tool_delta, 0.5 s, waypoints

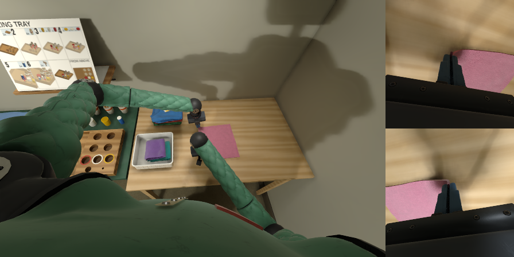R 60 846 352, 14 99 2, -98 14 -11, 2. L 37 846 578, 14 99 2, 98 -14 11, 3. Base. Camera 1678, 0 84 55, 100 0 0

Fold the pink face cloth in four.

R500498494499500500498 L500501494502500500497 B500500500
